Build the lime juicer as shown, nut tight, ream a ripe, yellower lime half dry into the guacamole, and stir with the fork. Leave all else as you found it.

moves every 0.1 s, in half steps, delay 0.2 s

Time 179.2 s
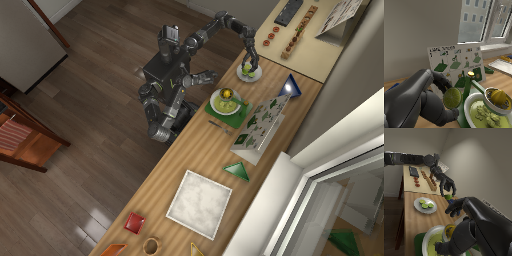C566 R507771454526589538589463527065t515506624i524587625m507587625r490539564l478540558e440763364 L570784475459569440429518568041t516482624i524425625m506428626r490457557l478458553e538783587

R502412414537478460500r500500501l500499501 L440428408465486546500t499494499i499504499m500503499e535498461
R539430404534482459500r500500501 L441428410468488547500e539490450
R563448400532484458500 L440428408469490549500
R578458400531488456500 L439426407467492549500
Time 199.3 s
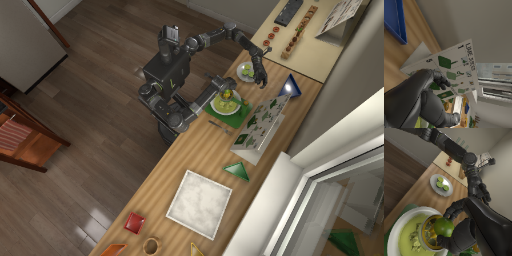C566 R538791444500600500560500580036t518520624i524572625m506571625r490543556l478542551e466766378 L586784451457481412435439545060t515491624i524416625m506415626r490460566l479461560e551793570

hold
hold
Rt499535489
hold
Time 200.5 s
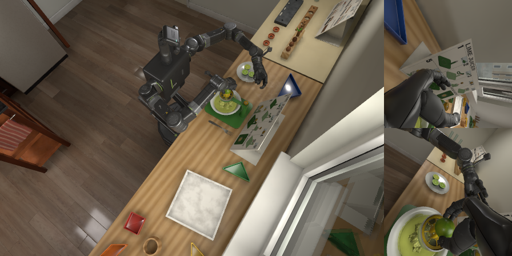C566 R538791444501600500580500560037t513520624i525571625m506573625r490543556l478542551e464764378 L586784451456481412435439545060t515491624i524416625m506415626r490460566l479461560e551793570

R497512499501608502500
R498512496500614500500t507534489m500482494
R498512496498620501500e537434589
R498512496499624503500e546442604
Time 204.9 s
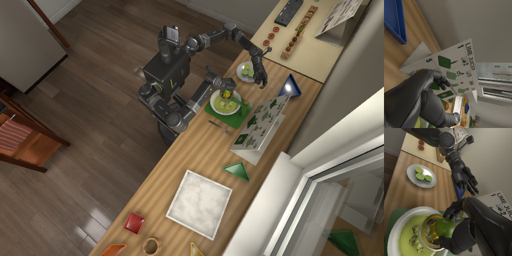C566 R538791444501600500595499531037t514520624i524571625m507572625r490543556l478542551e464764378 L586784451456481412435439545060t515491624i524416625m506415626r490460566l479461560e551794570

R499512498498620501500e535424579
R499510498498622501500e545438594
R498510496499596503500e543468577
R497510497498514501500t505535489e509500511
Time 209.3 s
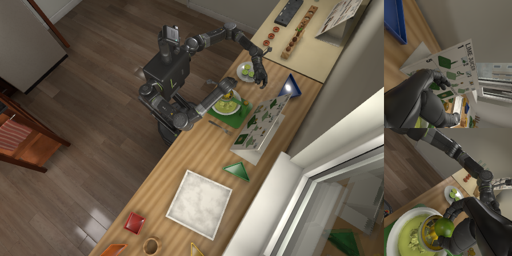C566 R538791444501600501536499593037t515519624i524571625m506571625r490543556l478542551e471772382 L586784451456481412435439545060t515491624i524416625m506415626r490460566l479461560e551793570

R497512497499588503500e457466467
R497512497500612500500
R497512497500614500500
R497510499500612500500
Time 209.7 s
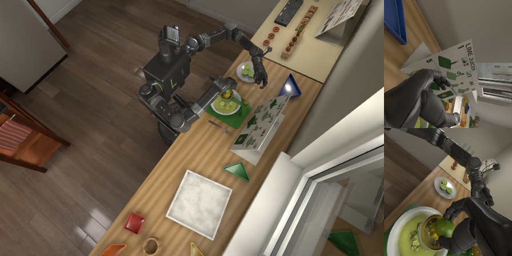C566 R538791444500600500567500574037t514520624i524571625m507572625r490543556l478542551e467769379 L587784451456481412435439545060t515491624i524416625m506415626r490460566l479461560e551793570

R497512499501610502500
R497512499501614502500
R499512498500618500500e530430568
R499512498498622501500e542436586
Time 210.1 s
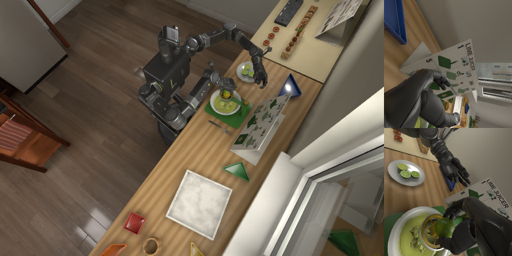C566 R538791444500600501600500507037t514520624i524571625m507572625r490543556l478542551e463756380 L586784451456481412435439545060t515491624i524416625m506415626r490460566l479461560e551794570

R498510496498624501500e550448598
R497510497498574501500
R497510497498486501500
R496512495499412503500
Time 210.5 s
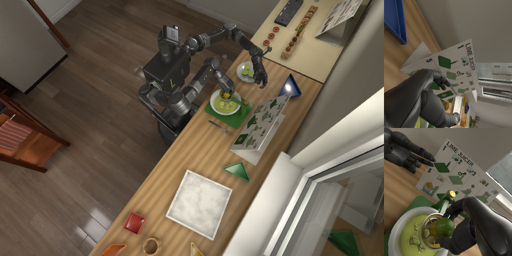C566 R538791444501600501574500432037t514520624i524571625m507572625r490543556l478542551e470743395 L586784451456481412435439545060t515491624i524416625m506415626r490460566l479461560e551793570

R496512495501382502500e459558411
R497512497500378500500e464566422
R497512499500384500500
R498512501498388501500
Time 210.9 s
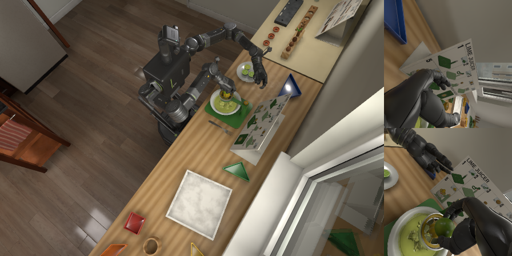C566 R538791444501600501598499482037t515519624i524571625m506572625r490543556l478542551e466748387 L586784450456481412435439545060t515491624i524416625m506415626r490460566l479461560e551793570

R497510499500390500500
R497510499500392500500e525584493
R498510496500390500500e543586514
R499510498500394500500
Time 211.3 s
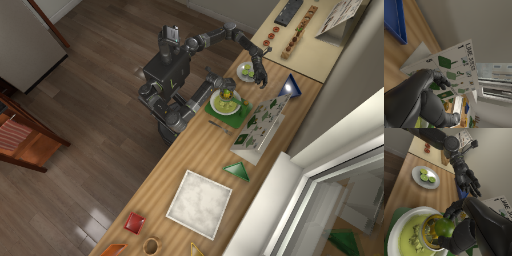C566 R538791444501600500584499555037t515519624i524571625m506572625r490543556l478542551e463762378 L586784451457481412435439545060t515491624i524416625m506415626r490460566l479461560e551793570

R499510498501464502500
R497512499501548502500
R495512498498598501500t504535488i497483495
R495510498500610500500
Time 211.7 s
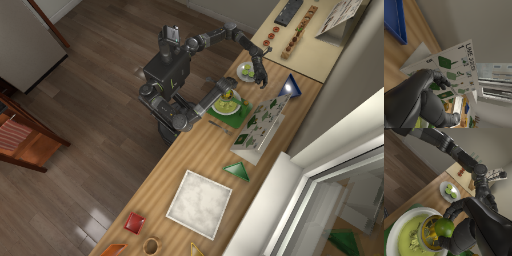C566 R538791444501600500553500585037t515519624i524571625m507572625r490543556l478542551e470773381 L587784451457481412435438545060t515491624i524416625m506415626r490460566l479461560e551793570

R497510497501612502500e484436503
R497512499501612502500e496430521
R497512499500614500500e513424545
R497512499498618501500e524418566
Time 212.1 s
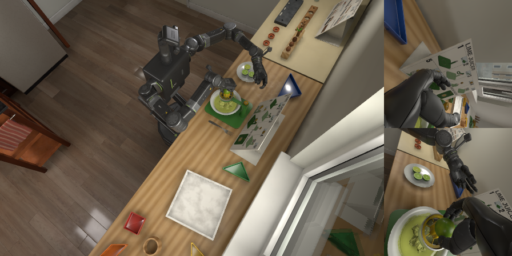C566 R538791444500600501596500527037t515520624i524571625m506572625r490543556l478542551e464763378 L586784451456481412435439545060t515491624i524416625m506415626r490460566l479461560e551793570

R499510498499620503500e539430583
R498510496499622503500e548446595
R498510496498582501500
R498510496498494501500
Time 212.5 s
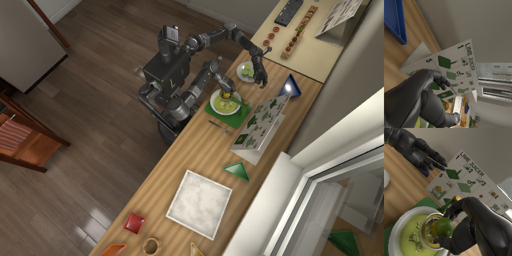C566 R538791444500600501586500450037t515520624i524571625m506572625r490543556l478542551e468747389 L586784451456481412435439545060t515491624i524416625m506415626r490460566l479461560e551793570

R497512497498418501500
R496512495500384500500e459552417
R496510495500380500500
R497510499501382502500
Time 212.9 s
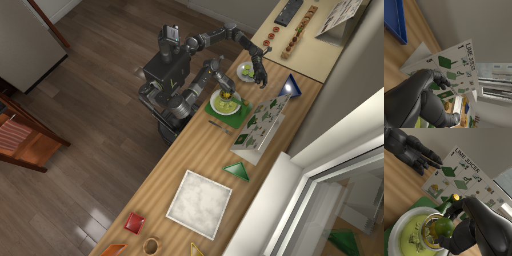C566 R538791444501600500591499460037t516520624i524571625m506572625r490543556l478542551e469747391 L586784451456481412435439545060t515491624i524416625m506415626r490460566l479461560e551793570

R498510501500386500500
R498510501500388500500
R497510499500388500500
R497510497500386500500
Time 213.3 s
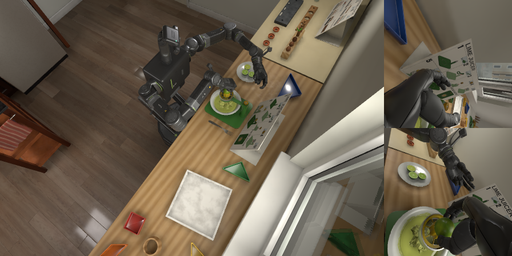C566 R538791444501600500593499537037t517520624i524572625m506572625r490543556l478542551e463759379 L586784451456481412435439545060t515491624i524416625m506415626r490460566l479461560e551793570

R497510497500394500500
R499510498500464500500t501534489i498482495e516514511
R499510498501546502500e478478485
R497510497500598500500e458452475
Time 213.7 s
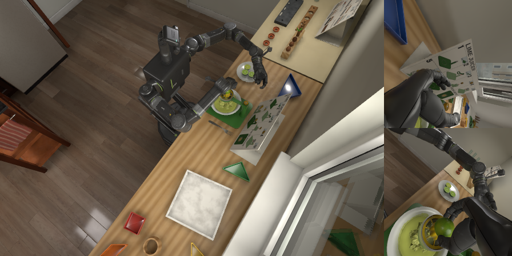C566 R538791444501600500546499589037t517520624i524572625m506572625r490543556l478542551e469771380 L587784451457481412435438545060t515491624i524416625m506415626r490460566l479461560e551793570

R495510498500610500500e464440487
R496512500501612502500e482430510
R497510499501612502500
R497512499501612502500
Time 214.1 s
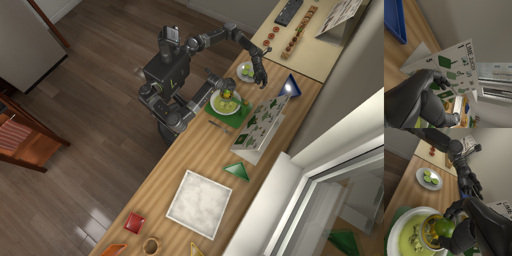C566 R538791444501600500590499545037t515520624i524571625m506572625r490543556l478542551e464763378 L586784451456481412435439545060t515491624i524416625m506415626r490460566l479461560e551794570

R499512498498618501500
R498510496498622501500e541438584
R498510496498624501500e550448598
R498510496498582501500e533472566
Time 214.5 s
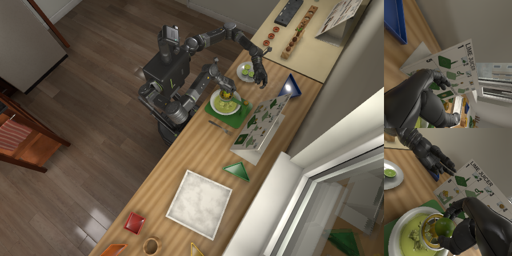C566 R538791444500600501598500479037t515520624i524571625m506572625r490543556l478542551e465749386 L586784451456481412435439545060t515491624i524416625m506415626r490460566l479461560e551793570

R497510497498492501500e501504497
R496512495499418503500e469532435
R494512496501384502500e462564409
R497510497501380502500e470582417
